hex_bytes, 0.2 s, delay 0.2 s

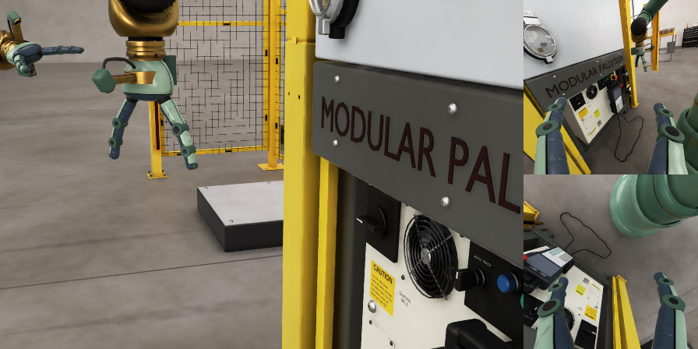R -114 134 586, 0 100 0, -88 0 47, 83, tips 0 -49 96, 0 49 97. L -323 58 919, 80 7 -60, -59 25 -77, 83, tips 0 50 96, 0 -49 97. Camera 962, 0 25 97, 100 0 0

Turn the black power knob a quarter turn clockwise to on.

7F27FD8F880080080000080080080080080080071782D812800800800000800800800800800800
